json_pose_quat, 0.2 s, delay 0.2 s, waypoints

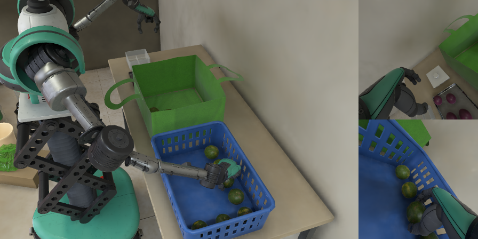R 537 -396 30, 25 4 -97, 70 69 21, 54, tips 15 9 125, 24 77 126, 7 78 125, -10 40 66, -21 39 60. L 446 388 268, -1 0 -100, -100 1 1, 57, tips 15 -11 124, 24 -82 126, 6 -83 125, -10 -41 66, -21 -40 59. Base. Camera 146 -1065 990, 22 72 -66, 95 -30 0
{"right": {"position": [0.537, -0.396, 0.030], "rotation": [0.108, 0.391, 0.912, 0.067], "gripper": 0.054, "thumb": [0.015, 0.009, 0.125], "index": [0.024, 0.077, 0.126], "middle": [0.007, 0.078, 0.125], "ring": [-0.010, 0.040, 0.066], "little": [-0.021, 0.039, 0.060]}, "left": {"position": [0.446, 0.388, 0.268], "rotation": [0.006, 0.703, -0.711, -0.004], "gripper": 0.057, "thumb": [0.015, -0.011, 0.124], "index": [0.024, -0.082, 0.126], "middle": [0.006, -0.083, 0.125], "ring": [-0.010, -0.041, 0.066], "little": [-0.021, -0.040, 0.059]}, "base": [0.000, 0.000, 0.000]}

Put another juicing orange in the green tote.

{"right": {"rotation": [0.106, 0.391, 0.912, 0.068], "gripper": 0.036, "thumb": [0.016, 0.027, 0.123], "index": [0.023, 0.070, 0.125], "middle": [0.006, 0.070, 0.123], "ring": [-0.010, 0.040, 0.063], "little": [-0.021, 0.039, 0.057]}, "left": {"index": [0.024, -0.083, 0.126], "ring": [-0.010, -0.040, 0.066]}}
